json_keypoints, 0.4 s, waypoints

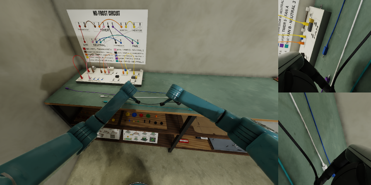R 600 -218 53, 0 -51 -86, 100 0 0, 0, tips 15 36 124, 16 58 125, 7 45 63. L 603 183 53, 0 52 -86, -100 0 0, 0, tips 14 -35 125, 16 -57 126, 6 -44 64. Base. Camera 146 8 525, 74 7 -66, 10 -100 0
{"right": {"points": [599.9, -156.5, 155.7, 590.2, -218.1, 52.7, 610.5, -218.1, 52.8], "thumb": [14.9, 36.0, 123.5], "index": [16.4, 58.1, 124.8], "middle": [6.7, 44.6, 63.2]}, "left": {"points": [602.9, 120.5, 155.7, 592.7, 182.5, 53.0, 612.7, 182.6, 53.0], "thumb": [13.9, -35.4, 124.7], "index": [15.8, -56.7, 126.2], "middle": [6.5, -44.0, 64.2]}, "base": [0.0, 0.0, 0.000]}

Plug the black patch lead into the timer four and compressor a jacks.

{"right": {"points": [570.4, -175.7, 207.9, 559.3, -204.0, 91.4, 579.3, -204.7, 91.4], "thumb": [16.9, 47.9, 119.5], "index": [18.0, 46.1, 120.7], "middle": [6.7, 44.6, 63.0]}, "left": {"points": [581.9, 146.6, 207.6, 570.4, 175.3, 91.2, 590.6, 176.3, 91.3], "thumb": [16.9, -52.4, 118.7], "index": [18.8, -39.7, 119.2], "middle": [6.4, -44.9, 63.0]}, "base": [0.1, -0.1, 0.000]}
